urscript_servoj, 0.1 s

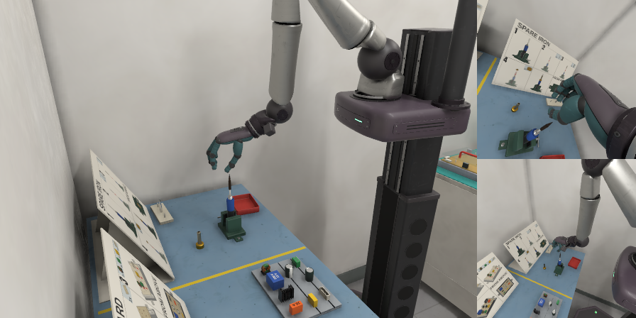R joints -5 51 -10 127 3 -53 11, 517 -36 241, 31 -4 -95, 93 -19 31, 23, tips 15 28 124, 21 66 125, 4 66 125, -12 66 121, -28 68 109. Torso joints 914. Base. Camera 660 913 660, -19 -90 -38, -98 21 -3
servoj([-0.0914, 0.8968, -0.1749, 2.2216, 0.0611, -0.9210, 0.1965])
rq_move(194)
set_thumb([0.015, 0.028, 0.124])
set_index([0.021, 0.066, 0.125])
set_middle([0.004, 0.066, 0.125])
set_ring([-0.012, 0.066, 0.121])
set_little([-0.028, 0.068, 0.109])
set_torso([0.914])
set_base([0.000, 0.000, 0.0000])

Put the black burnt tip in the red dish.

servoj([-0.0258, 0.9224, -0.1956, 2.2432, -0.0893, -0.9045, 0.2029])
set_thumb([0.015, 0.027, 0.125])
set_little([-0.028, 0.068, 0.110])
set_base([0.000, 0.000, 0.0003])
